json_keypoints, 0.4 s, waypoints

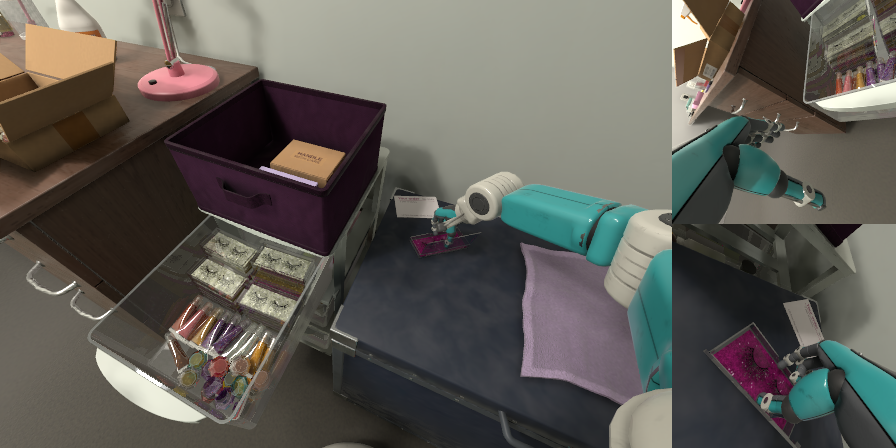R 392 -360 20, -20 3 -98, 97 -13 -20, 19, tips 10 10 82, 10 49 82, 4 29 49, -7 26 43, -14 26 39. L 311 286 127, 0 0 -100, -100 0 0, 63, tips 10 8 81, 14 -69 82, 3 -70 83, -8 -70 80, -19 -69 68. Camera 157 -30 454, 61 -26 -75, -39 -92 0
{"right": {"points": [415.6, -363.8, 137.1, 373.1, -357.5, 23.4, 410.6, -362.6, 15.6], "thumb": [9.7, 10.4, 82.4], "index": [10.5, 49.1, 82.4], "middle": [4.1, 28.7, 48.9], "ring": [-6.6, 26.3, 43.1], "little": [-14.0, 26.0, 38.9]}, "left": {"points": [311.8, 285.7, 247.4, 269.5, 285.6, 127.6, 352.9, 285.6, 127.2], "thumb": [10.0, 7.6, 81.3], "index": [13.9, -69.4, 82.1], "middle": [2.6, -69.8, 82.7], "ring": [-8.3, -70.2, 80.2], "little": [-18.6, -68.7, 67.6]}}

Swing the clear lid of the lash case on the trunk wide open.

{"right": {"points": [411.1, -362.4, 137.3, 356.2, -354.4, 27.3, 410.0, -361.7, 14.1], "thumb": [9.9, 1.9, 81.6], "index": [10.4, 67.3, 80.2], "ring": [-6.6, 26.3, 43.0], "little": [-13.8, 26.0, 39.2]}, "left": {"points": [311.9, 285.7, 247.3, 269.6, 285.6, 127.6, 353.0, 285.6, 127.1]}}
